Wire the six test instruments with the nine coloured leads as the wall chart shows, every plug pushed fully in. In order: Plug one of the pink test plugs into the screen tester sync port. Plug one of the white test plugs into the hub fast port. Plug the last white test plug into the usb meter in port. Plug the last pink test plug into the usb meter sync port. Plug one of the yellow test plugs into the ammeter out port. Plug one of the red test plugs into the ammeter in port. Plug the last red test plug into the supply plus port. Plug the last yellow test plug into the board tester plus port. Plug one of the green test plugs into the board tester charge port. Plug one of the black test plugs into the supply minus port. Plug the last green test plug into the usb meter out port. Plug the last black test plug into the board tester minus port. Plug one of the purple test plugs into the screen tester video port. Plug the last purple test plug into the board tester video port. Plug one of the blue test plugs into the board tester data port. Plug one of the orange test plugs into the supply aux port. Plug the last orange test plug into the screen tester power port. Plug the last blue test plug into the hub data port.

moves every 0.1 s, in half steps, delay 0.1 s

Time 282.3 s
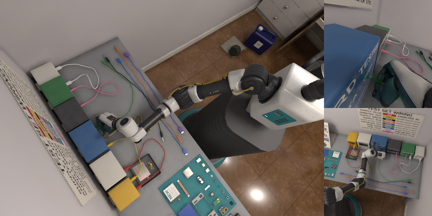C569 R474777305466590475441500580002t518534606i519557608m507544571r490540563l479539557e576733338

Rm500500497r500500497l501500498
Rt502518489m500500497r500500497l500500498
hold
Rm500500497r500501497l500500498
R502494501
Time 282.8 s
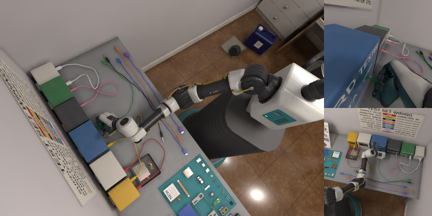C569 R474777305466590475441500580002t518534607i518557608m507544567r490540559l479539554e576733338

R501492503m500500497l500501498
R501488503
R501486503m500501498r499501499l500501499
R502486501
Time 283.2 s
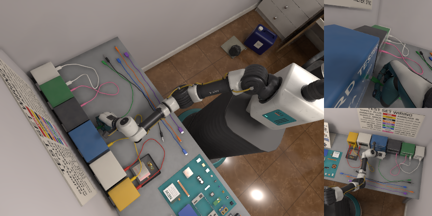C569 R474777305466590475441500580002t517534607i518557609m507544564r490541557l479540552e576733338

R501490498
R498492495r500501499l500501499
R496492494
R498490490
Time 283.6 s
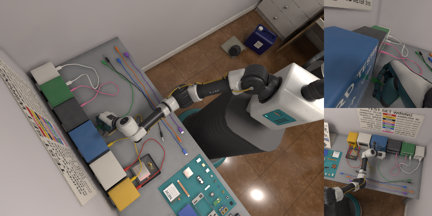C569 R474776305466591475441500580002t517534607i518557609m507545563r490542556l478541551e575733338

R499492488
R497492487
R493492492
hold
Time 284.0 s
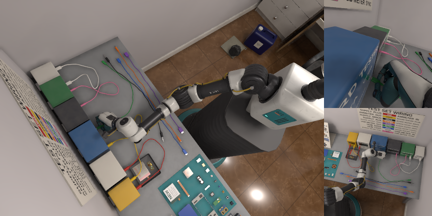C569 R474776305466591475441500581002t517534607i518557609m507545563r490542556l478541551e575732337

R496492489
R497492487
R494492490
hold
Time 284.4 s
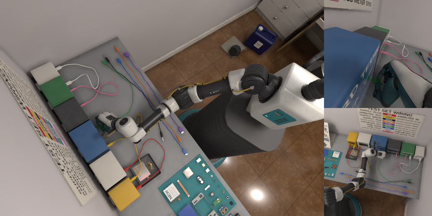C569 R473775304466591475441500581002t516534606i518558609m507545563r490542556l478541551e575732337

R496492489
Ri504481486r500501500
R495494491
R494494490
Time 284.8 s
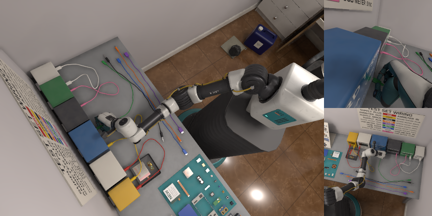C569 R473775304466591475441500581002t516534606i518558609m507545563r490543556l478541551e575732336

R495494487
hold
hold
R496492489
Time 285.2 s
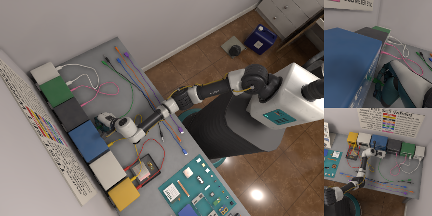C569 R472775304466591475441500581002t516535606i519558609m507545563r490543556l478541551e575732335

Rt505517490
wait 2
R498494495t503509496i502489494
R503494499t499500500i500499500
R503494499t499498500i499502500
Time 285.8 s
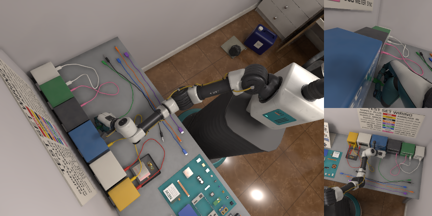C569 R472775304466591475441500581002t516534606i519558609m507545563r490543556l478541551e575732335

R503498499t499495500i499505500
Rt500491501i499510499m500499503r500499502l500499501
Rt502494501i499509499m500499507r500500504l501498505
R505496503t502498500i499504499m500498507r500499505
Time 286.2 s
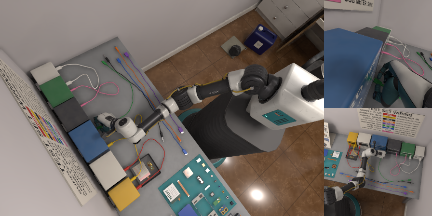C569 R472775303466590474440500580009t515529606i519563609m507545563r490543556l478541551e575732336

Ri499500499m500500506r500499503
R507506504m500500505r500497504l500500502
R507514504l500500502
R507514504t500505500i500495500r500499504l500500504
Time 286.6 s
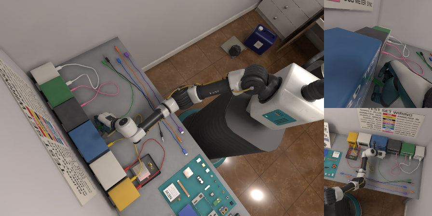C569 R473776304466590475440500580013t517527607i517567608m507544572r490541562l479539556e575732337

hold
Ri500495500
Ri501495500
Ri501495500
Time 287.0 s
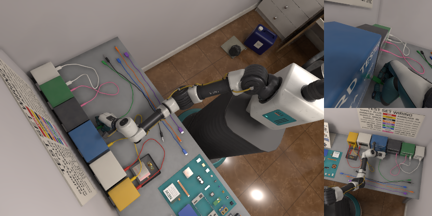C569 R473778304466590475441500580006t517532607i518562608m507543574r490540566l478539560e576733337

Rt501502500i501495500
Rt500503500i500497500
Rt500502498i500497498
Rt501509495i502491494m500500498r500501498l501500498
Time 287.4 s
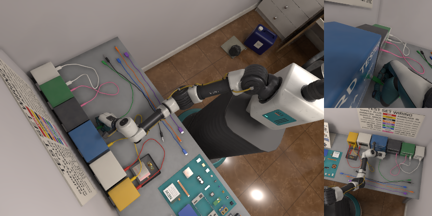C569 R473778304466590475440500580003t517533607i519558609m507543574r490540566l478539560e576733337

Rt502515491i503485490m500500497r500500497
Rt502516491i503484490m500500497r500500497l501500497
Rt502517491i503483490m500500497r500500497
Rm500500497r500500497l501500498
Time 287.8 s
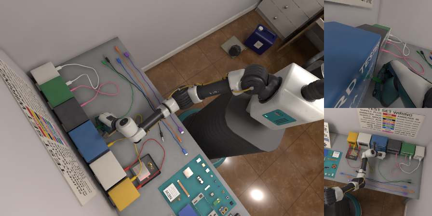C569 R473778305466590475441500580000t517535605i520557607m507544571r490540563l479539557e576733337

Rm500500497r500500497l500500498
Rm500500497r500500497l500500498
hold
R502492501i504483489m500500497r500501497l500501498
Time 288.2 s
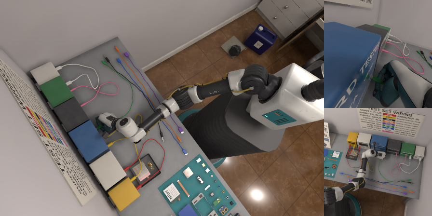C569 R473778304466590475441500580000t517535605i519557608m507544567r490540560l479539555e576733337

R502488501
R504484502
R504486502m500501498r499501499l500501498
R502488501
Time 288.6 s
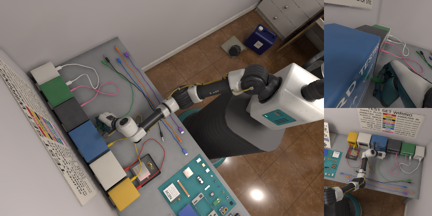C569 R473777305466590475441500580000t517535605i519557608m507544564r491541557l479540553e576733338

hold
Rr500502499l500501499
R501494498
hold
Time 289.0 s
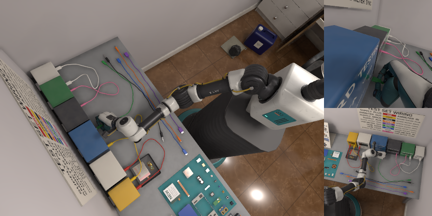C569 R473776305466590475441500580000t516535605i518557608m507545563r490542556l478541551e575733338

hold
R502494496
R501492494
hold
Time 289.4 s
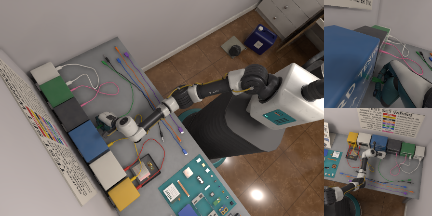C569 R473776305466591475441500580000t516535605i518557608m507545563r490543556l478542550e575733338

R498492495
R499492493
R498492490
R498492490
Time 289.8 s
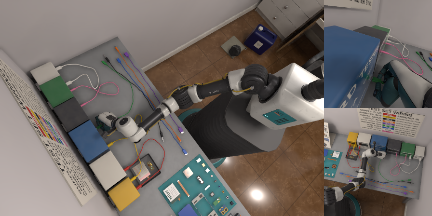C569 R473776305466591475441500581000t516536605i518557608m507545563r490543556l478542550e575732337

R495492491
R496492489t505515492i504482488
R498492486
R497494487
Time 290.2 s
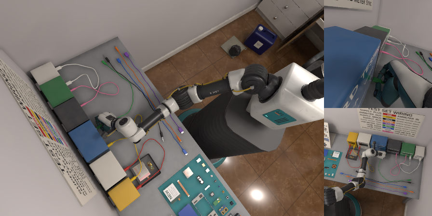C569 R473776305466591475441500581000t516536605i518557608m507545563r490543556l478542550e575732336

R492492489
R493492488
R495492484
R494492486
